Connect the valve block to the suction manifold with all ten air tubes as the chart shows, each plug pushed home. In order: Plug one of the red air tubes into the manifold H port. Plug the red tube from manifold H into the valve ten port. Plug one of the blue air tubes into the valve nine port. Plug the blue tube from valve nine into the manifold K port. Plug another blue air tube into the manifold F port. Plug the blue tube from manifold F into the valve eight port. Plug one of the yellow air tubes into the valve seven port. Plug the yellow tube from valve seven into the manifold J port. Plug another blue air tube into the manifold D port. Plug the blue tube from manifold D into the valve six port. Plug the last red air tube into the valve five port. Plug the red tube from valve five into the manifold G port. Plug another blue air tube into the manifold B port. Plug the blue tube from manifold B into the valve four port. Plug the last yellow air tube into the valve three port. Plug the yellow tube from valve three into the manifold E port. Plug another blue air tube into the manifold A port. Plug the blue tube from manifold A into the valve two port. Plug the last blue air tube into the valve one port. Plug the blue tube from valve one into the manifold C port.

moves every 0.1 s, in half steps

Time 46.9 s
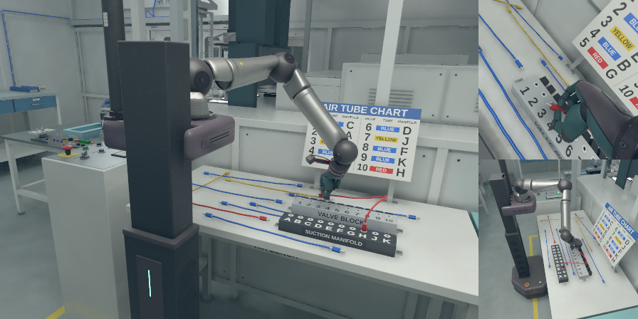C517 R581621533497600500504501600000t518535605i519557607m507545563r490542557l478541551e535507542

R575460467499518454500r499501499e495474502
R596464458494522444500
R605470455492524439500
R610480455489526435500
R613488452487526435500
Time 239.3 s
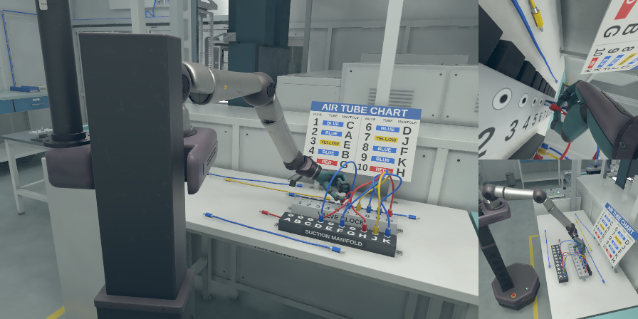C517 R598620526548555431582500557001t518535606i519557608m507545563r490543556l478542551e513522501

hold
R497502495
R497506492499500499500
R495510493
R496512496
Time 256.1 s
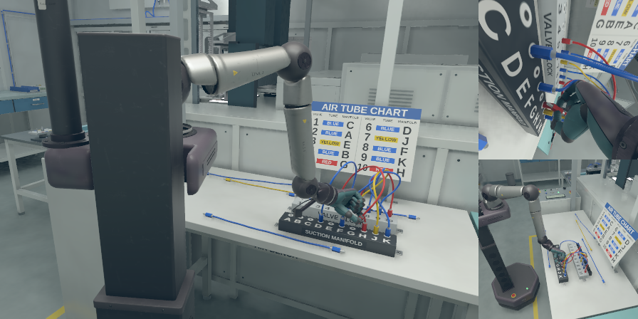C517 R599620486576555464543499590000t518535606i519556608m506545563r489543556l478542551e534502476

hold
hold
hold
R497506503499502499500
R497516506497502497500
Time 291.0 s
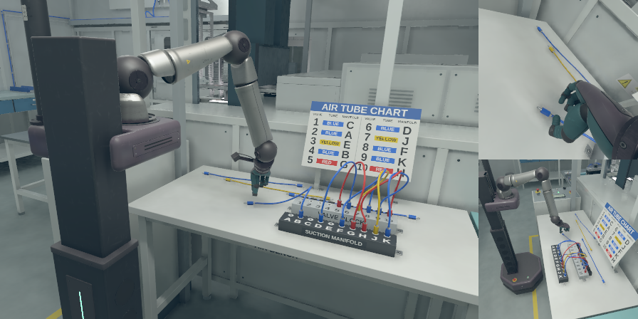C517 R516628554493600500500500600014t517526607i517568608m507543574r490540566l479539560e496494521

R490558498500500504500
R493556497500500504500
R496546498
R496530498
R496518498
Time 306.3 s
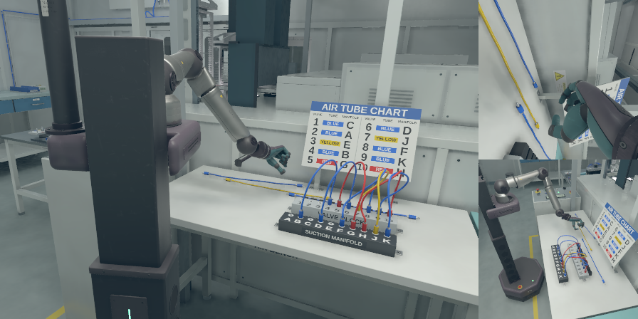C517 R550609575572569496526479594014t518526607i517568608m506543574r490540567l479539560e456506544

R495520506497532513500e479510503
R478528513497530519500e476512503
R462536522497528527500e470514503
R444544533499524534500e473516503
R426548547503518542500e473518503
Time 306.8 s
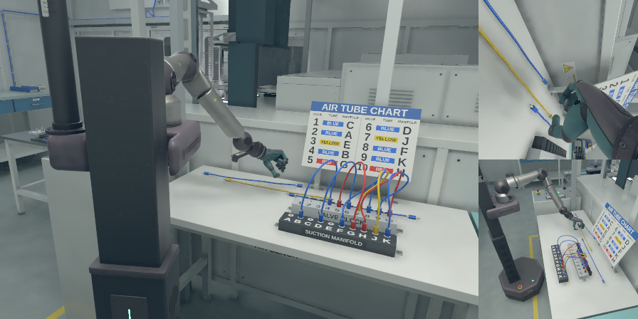C517 R545616577557579478550488586014t518526607i517568608m506543574r490540567l479539560e451509545

R408550563507512546500e472516502
R394546575510506549500e473516500
R384538587515498550500
R380530591517492550500e477514501
R380518594520488547500e473516500
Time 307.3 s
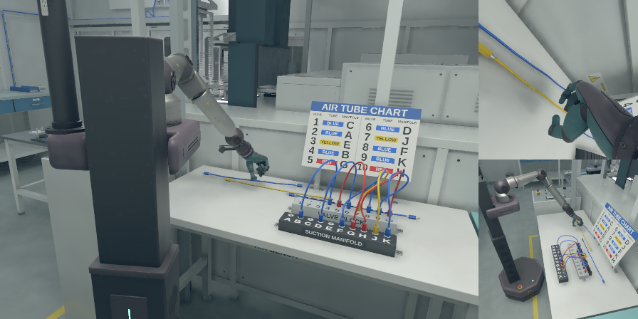C517 R522627594525595482555501583014t518526607i517568608m506543574r490540567l479539560e448510545

R383508594523486544500e463522500
R390496592524484540500e479514500
R407492575522486533500
R425488561519488527500e492510501
R445488545515490519500
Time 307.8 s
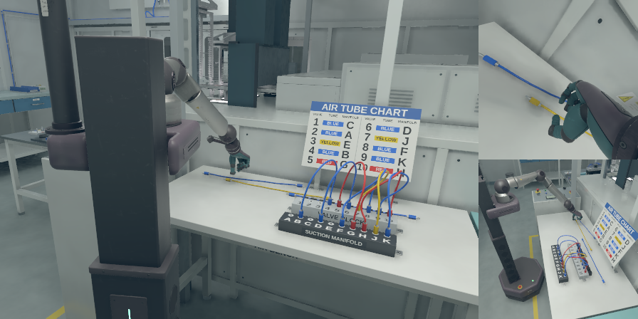C517 R498627613499600499546502589014t518526607i517568608m506543574r490540567l479539560e442513545

R465490528511494512500
R482494514
hold
hold
hold
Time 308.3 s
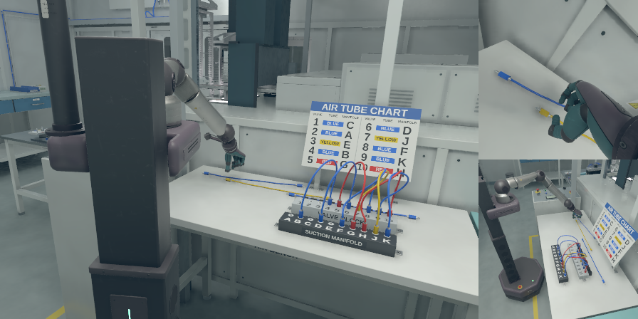C517 R493626617494600503543500590014t518526607i517568608m506543574r490540567l479539560e441514545

R500512497500500503500
R496528499
R493548499
R492560501502502504500
R494556500
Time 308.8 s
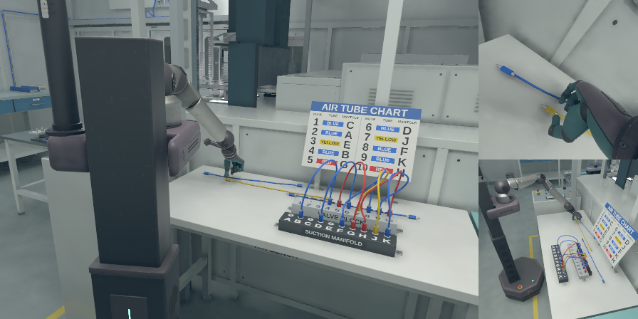C517 R492633617493600503543501590014t518526607i517568608m506543574r490540567l479539560e443519545

R498546499
R500528497
R500518497
hold
hold
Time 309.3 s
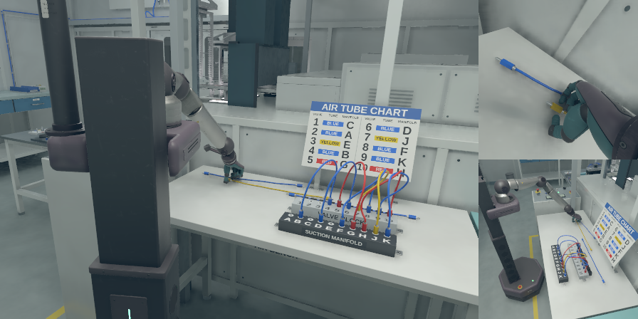C517 R492640617491600504544501590014t518526607i517568608m506543574r490540567l479539560e445525545

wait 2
R501500496t500505500i500495500
hold
Ri501495500
Ri501495500
R498498499t500501500i501495500
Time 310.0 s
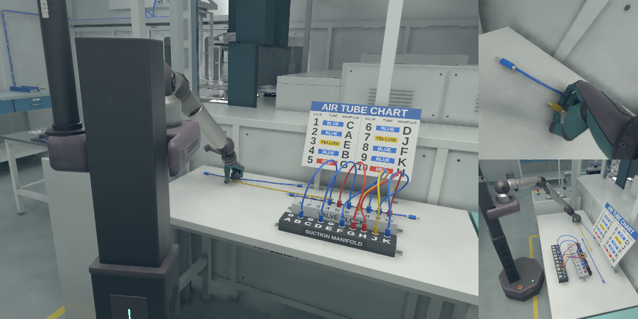C517 R492640617491600504544500590006t518531607i518562608m506543574r490540567l479539560e445525545

Rt500502500i500495500
Rt500503500i500495500
Rt500503498i500496498r500500499
R501496496t501512493i502488492m500500498r500500497l500500498
R501490496t503521487i505481486m500500497
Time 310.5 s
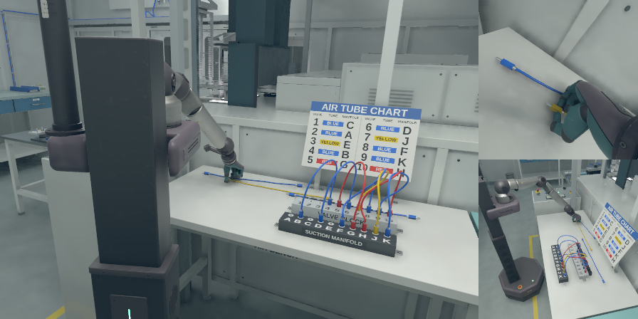C517 R492640617491600504544501590002t517533606i518557607m506543573r490540565l479539559e445525545

R501478498t503522486i505480485m500500497r500500497l501500497
R501466498t503522487i505479486m500500497r500500497
R501462498t503522487m500500497r500500497l501501497
R500464497m500500497r500500497
R501476496m500500497r500500497l500500498
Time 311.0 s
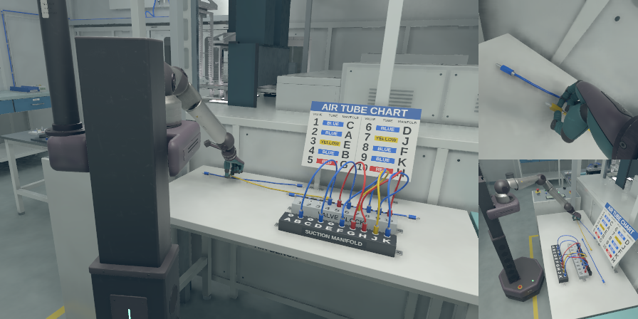C517 R492634617491600504544500590000t518535605i519557607m506543568r490540561l479540555e443520545

R500486497t503522486i505479484m500500497r500500497l500500498
hold
Rm500500497r500501498l500501498
hold
hold
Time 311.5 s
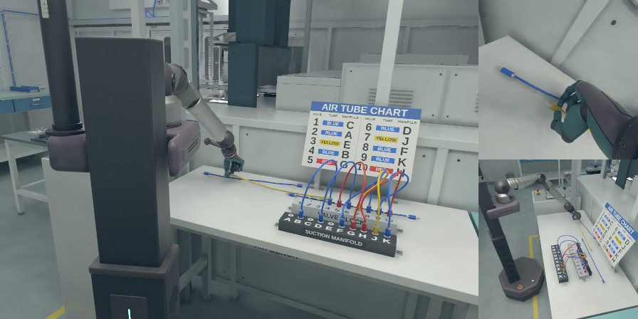C517 R492633617491600504544500590000t518535606i519557607m506543564r491541558l479540552e443519545

R503490497500502500500m500502499r499501499l500501499
R507480495501504498500
R514460493500508497500
R521440492500512497500r500501499e493450499
R531416490498518499500e495428496
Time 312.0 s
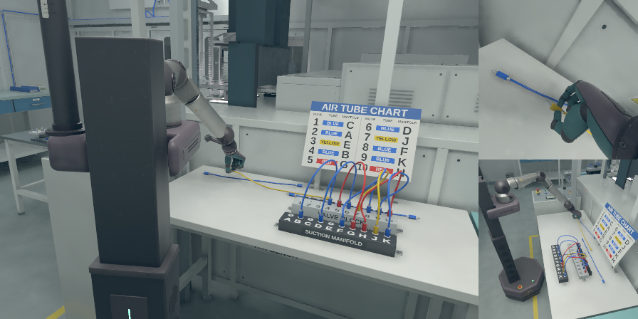C517 R494627617493600504548500588001t518535606i519557607m506545563r490542556l478541551e442514545

R539394486498522499500e495414493
R547378483498526499500e489408488
R554364481497530497500e474418485
R558360479497532497500e459440486
R564360476497532497500e452456485
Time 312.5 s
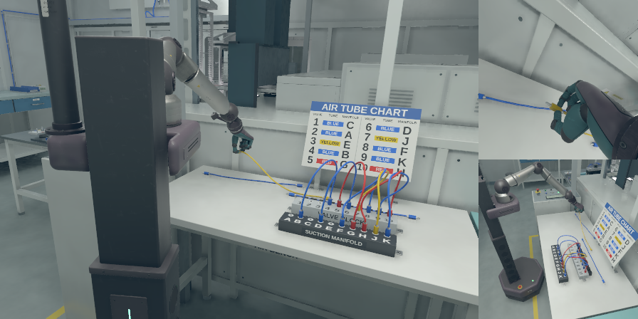C517 R504602614495600504564500577001t518535606i519557607m506545563r490542556l478541551e439496543

R569362476497532497500e455474487
R574364477495534496500
R578366475495534496500
R581368475495534496500
R586372472497534497500
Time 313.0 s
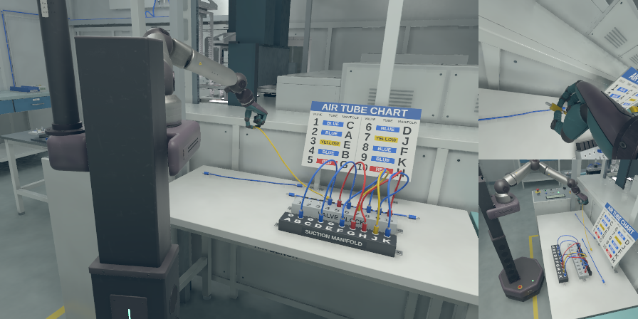C517 R519573609498600503581500559001t518535606i519557607m506545563r490542556l478541551e432491540

R588378473497534497500e524496503
R585390473497532497500e533502505
R576400477497530497500
R565412480498524499500
R553418482498518499500
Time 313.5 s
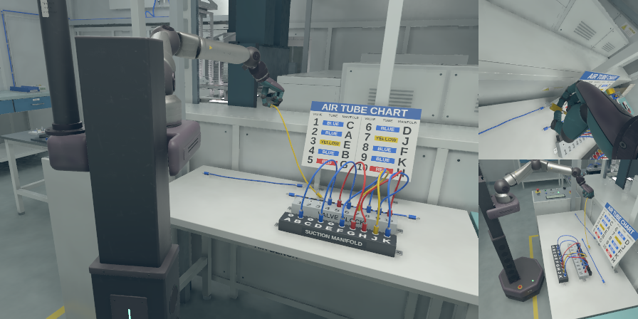C517 R536549605500600501592500539001t518535606i519557607m506545563r490542556l478541551e439489541

R536424486498512499500
R522428490498508499500
R508432494
R500436494e507482495
R492440491e495482493
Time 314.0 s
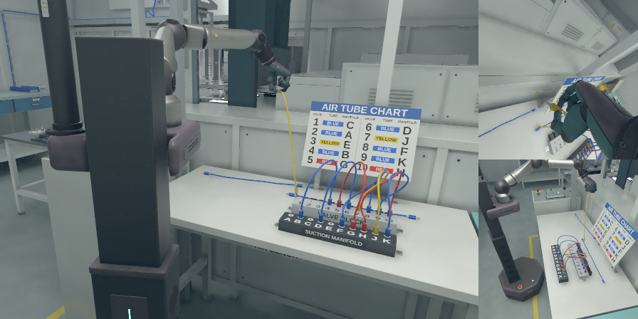C517 R541534603501600500594499533001t518535606i519557607m506545563r490542556l478541551e443484539

R485450487
R473466479
R463480470
R449492461
R440496453
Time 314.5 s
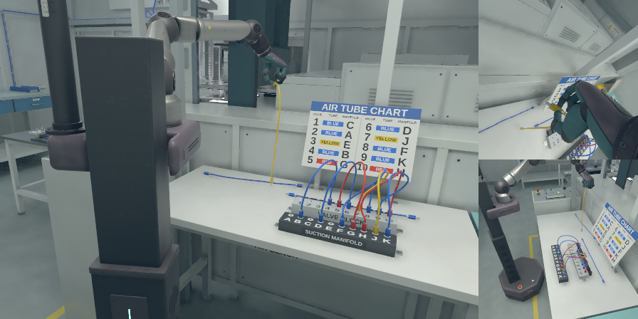C517 R535528598501600500594499534001t518535606i519557607m506545563r490542556l478541551e436479537

R431498445
R424500438t502521487i505478483r500501500e411478467
R419500434e410478460
R415500433e409480455
R415500433499500502500e413480450
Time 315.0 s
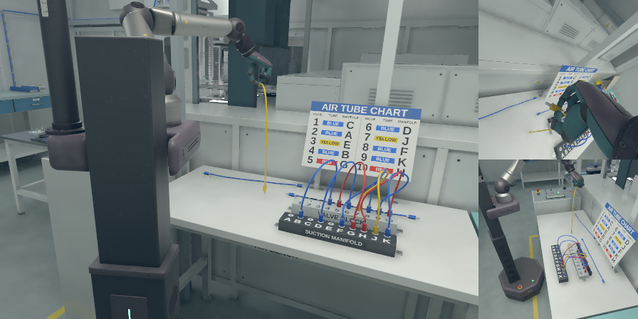C517 R519527586501600501594499534001t518535606i519557607m506545563r490543556l478542551e417473529

R416500434e416484447
R424500438e423488448
R433504443
R449518449497500500500
R465536455496500499500
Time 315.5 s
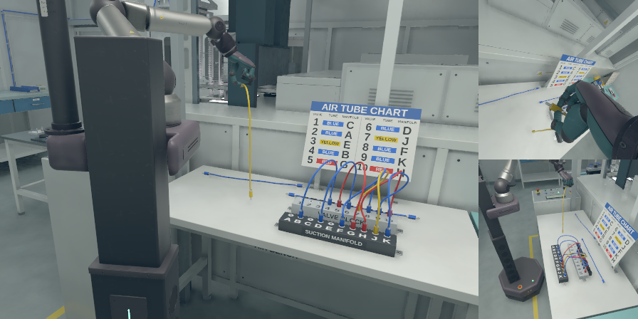C517 R503528574501600500594499534001t518535606i519557607m506545563r490543556l478542551e401471518

R489560461493498499500
R512582462489496498500
R540600463484492494500e521526534
R564610463480490493500e540534551
R585610461477488490500
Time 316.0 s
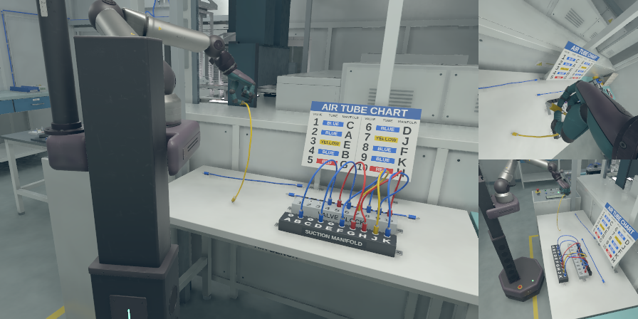C517 R506546565504600491593500537001t518535606i519557607m506545563r490543556l478542551e401474521

R599606457474486488500
R609596452471484485500
R615590452469480484500
R617584451468478482500e597542556
R622582450468476479500e602544550
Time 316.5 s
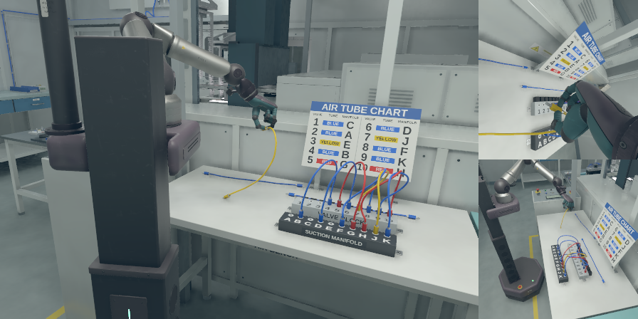C517 R529567555516594471587500549001t518535606i519557607m506545563r490543556l478542551e420481534

R623580451466474478500e606542543
R623580451467472477500e620532533
R622580453469468475500e635522523
R619584453470466474500
R615588454473462471500
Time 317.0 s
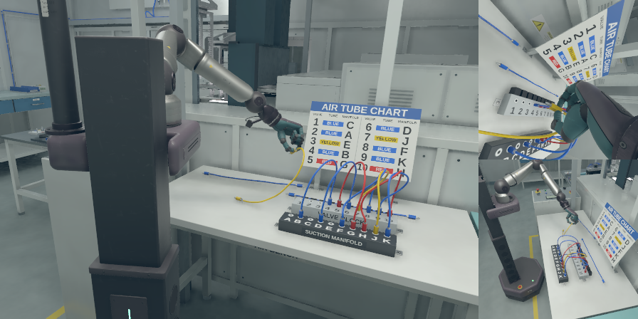C517 R553583546537582456577501564001t518535606i519557607m506545563r490543556l478542551e446489541

R611594456474460469500
R601600464477460469500
R590604470480460472500
R571606477484464475500
R554600481490468481500
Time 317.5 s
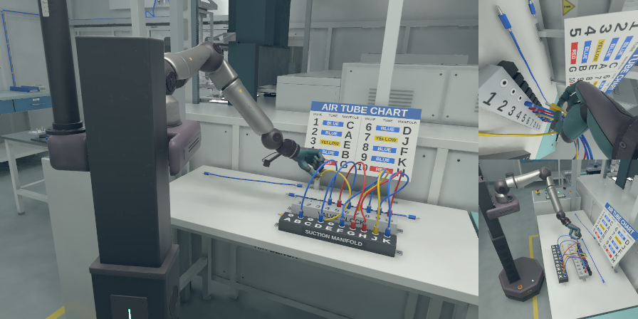C517 R579605537567561457554501584001t517535606i519557607m506545563r490543556l478542551e475503539

R535586488493476486500
R521566492498482490500
R510544498
R504526498500494497500
hold
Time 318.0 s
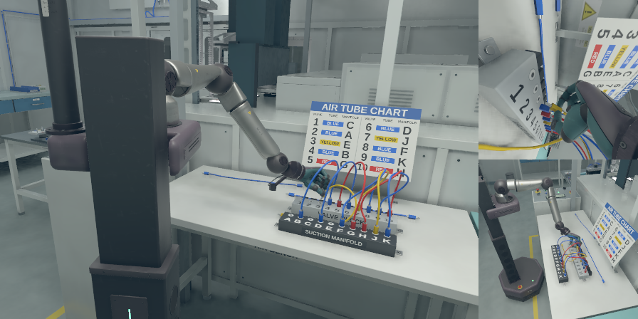C517 R584619535575555463544500590001t517535606i519557607m506545563r490543556l478542551e482518537

hold
hold
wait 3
R496498499
hold
hold
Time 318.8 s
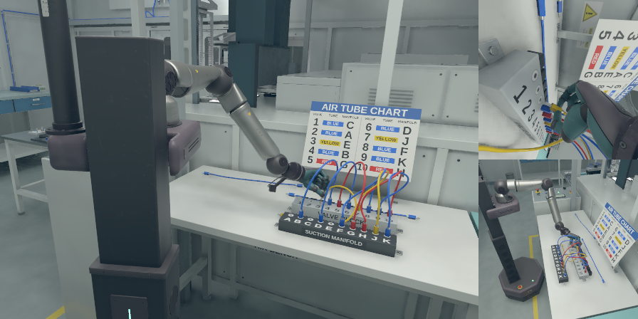C517 R584620536576554464543500590001t517535606i519557607m506545563r490543556l478542551e482519537

hold
hold
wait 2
Rt503521488i505478482e472524510
Re451548516
Re433566518
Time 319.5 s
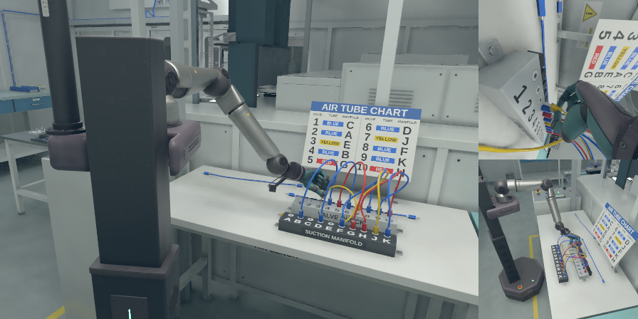C517 R584620536576554464543500590001t518535606i519557607m506545563r490543556l478542551e478522539

Re431570514
Re434572508
Re439570502
R497490500502502501500
R494482500503504503500e478504504
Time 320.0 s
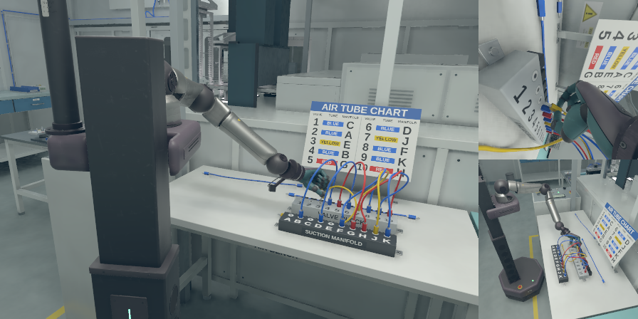C517 R584619536575555464543500590001t518535606i519557607m506545563r490543556l478542551e466535541

R487464502506508508500
R479446503507512514500
R469420505511518521500
R458400506516524527500
R447382509522530533500
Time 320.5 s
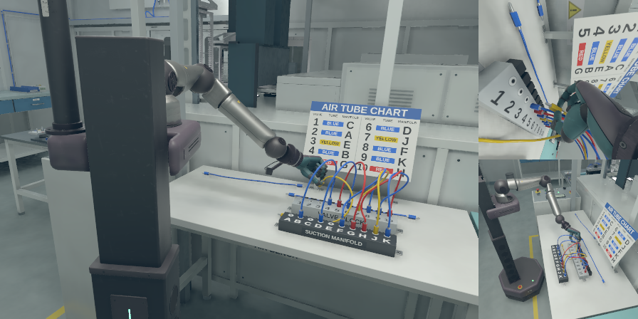C517 R579607537565565461552499585001t518535606i519557607m506545563r490543556l478542551e467514543

R440370511525534535500
R433364513529536536500
R427362513531538538500
R420364515535538536500
R415368515536538535500
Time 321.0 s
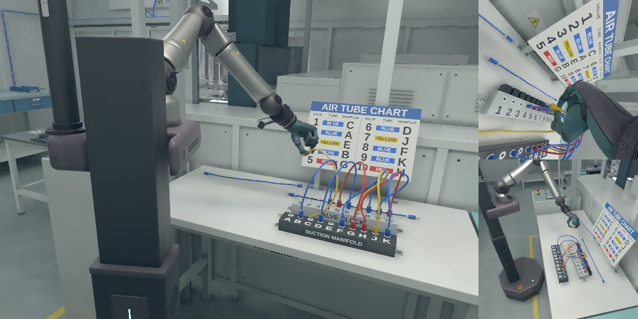C517 R565583540539584463571499571001t518535606i519557607m506545563r490543556l478542551e466470530

R409372519539538532500
R405378520540538530500
R406386519540536527500
R410398517537534525500
R422408513534530519500
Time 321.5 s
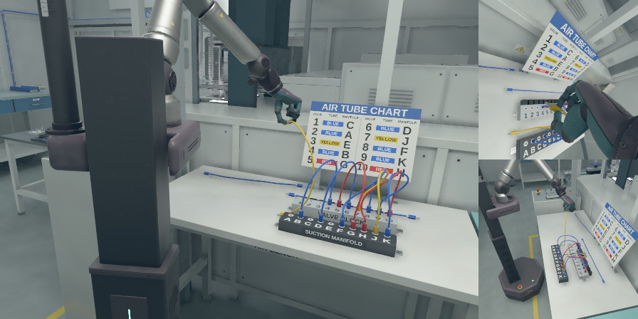C517 R543555545509599486589498546001t518535606i519557607m506545563r490543556l478542551e453447512

R434418511528526517500
R452424509520518510500
R468428506513512506500
R482432503507506504500
R492436501
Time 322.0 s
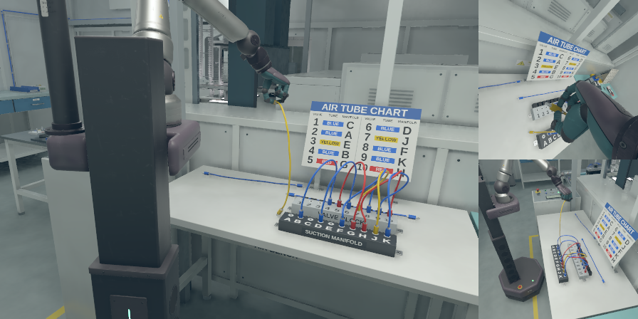C517 R532539548501600500594499534001t518535606i519557607m506545563r490543556l478542551e441439501

R494440500
R489444504
R477456511
R466472518
R455486527
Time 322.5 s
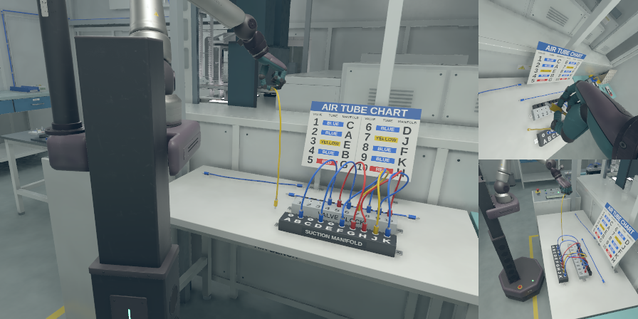C517 R529528550500600501594499534001t518535606i519557607m506545563r490543556l478542551e436437496

R445494532
R440498535
R434500535
R433500537
R433500537
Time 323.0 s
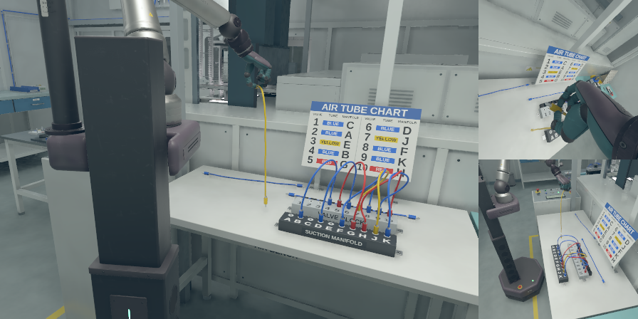C517 R516528558501600501594499534001t518535606i519557607m506545563r490543556l478542551e426439497

R433500540
R434500538
R443512535
R454526528497500500500
R475552516493500499500
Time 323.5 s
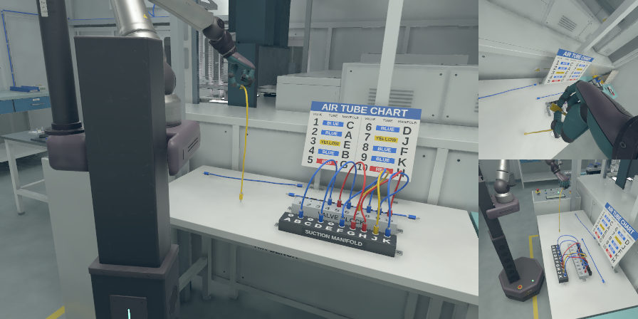C517 R502530566501600500594499534001t518535606i519557607m506545563r490543556l478542551e417443498

R498574506491498498500
R526594491488498495500
R552608477484498494500
R576610465478498491500
R594608457474496490500
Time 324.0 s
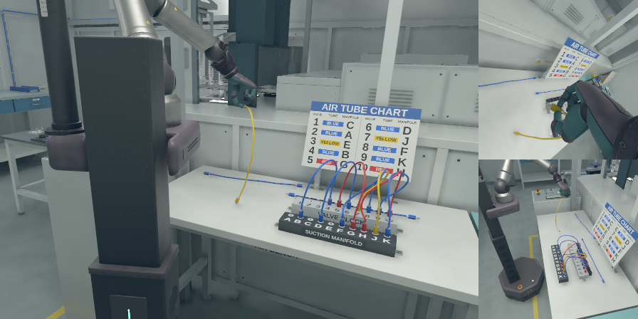C517 R508549564504599489594500535001t518535606i519557607m506545563r490543556l478542551e419452512

R605600454470496489500
R613594450468494488500
R617588449465494485500
R620584448465494485500
R620580448465494482500
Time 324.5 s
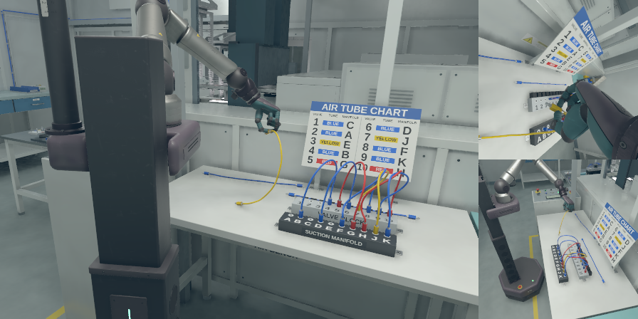C517 R532570553514593466592500539001t518535606i519557607m506545563r490543556l478542551e433469531

R621580447465492482500
R620582448463490481500
R620584448463490481500
R615588452463490481500
R610592453465490482500
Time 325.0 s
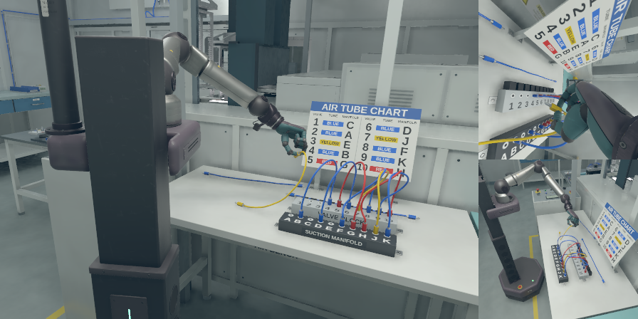C517 R558587542528577443590500544001t518535606i519557607m506545563r490543556l478542551e447497543

R602600459466490481500
R593606464469490481500
R575608473475490483500
R557604478481490486500
R539588486487492491500
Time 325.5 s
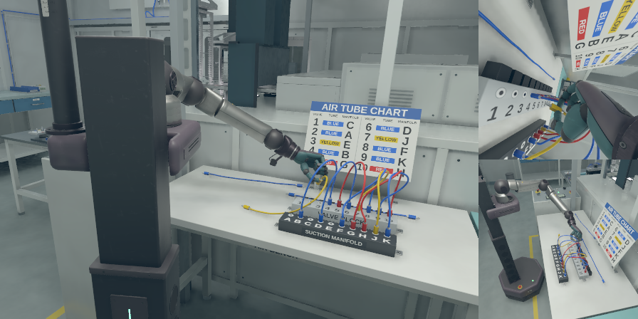C517 R578609534540559430587500550001t518535606i519557607m506545563r490543556l478542551e458532543

R524570491491494492500
R512546495495496496500
R505530497
hold
R501504498
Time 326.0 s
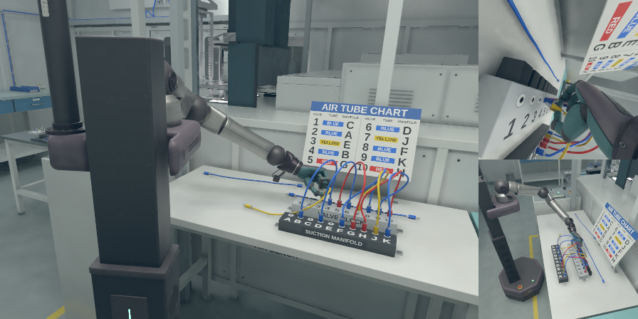C517 R581619533544555429585500552001t518535606i519557607m506545563r490543556l478542551e461544539

Rt504521489i506478481
hold
hold
hold
hold
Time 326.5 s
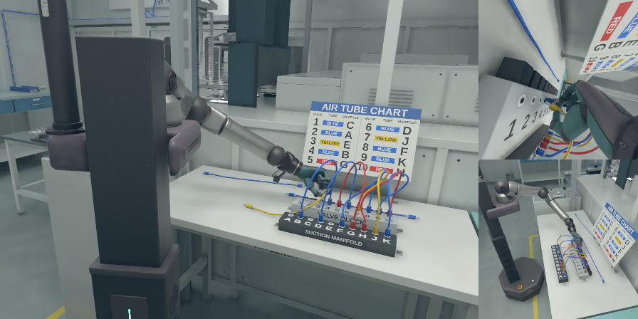C517 R582620533544555429585500552001t519534606i519556607m506545563r490543556l478542551e461544539

hold
R498506496498500499500
R500512494
R498518496t501522487i505479482
R500516497498500499500
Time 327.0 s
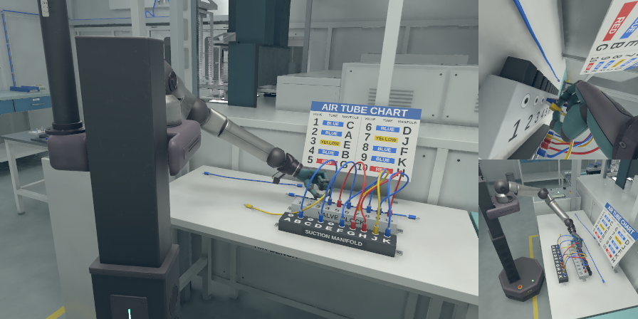C517 R582621532544554429585500552001t520534607i519556607m506545563r490543556l478542551e461546538

R497514500
R497508500
R495508506
R493508508502498501500
R492506509506498505500
